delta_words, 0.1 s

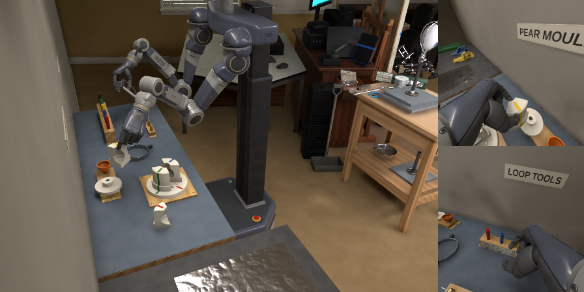R -461 697 1623, 11 87 -47, -94 -6 -33, 15, tips 15 26 124, 15 68 125, 6 43 74, -10 40 66, -22 39 59. L -356 681 1105, -51 86 -7, -7 4 100, 17, tips 15 -25 124, 15 -68 125, 7 -45 63, -10 -43 56, -22 -42 51. Base. Camera 885, 0 53 85, 100 1 0

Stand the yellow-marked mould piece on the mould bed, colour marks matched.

R right 0 open 1t499499500i500500500m500500500r499500499l501500500 L right 18 down 8 away 13 ccw 8 close 15t501486496i502514496m500501500r500500500l500500500 B500500500
